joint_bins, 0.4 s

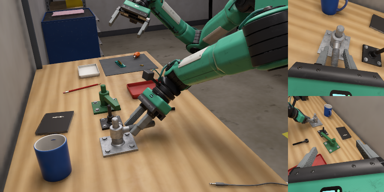R joints 7 54 27 119 -91 78 -46, 532 -429 264, 68 54 -50, 73 -57 39, 110. L joints 92 7 -116 96 34 -73 -68, 658 -55 48, 78 -1 -63, 0 -100 1, 41. Torso joints 642. Camera 881 685 480, -31 -86 -40, -93 37 -7

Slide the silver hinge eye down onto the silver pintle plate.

127 127 128 128 128 128 127 255 140 131 134 145 138 117 128 96 129
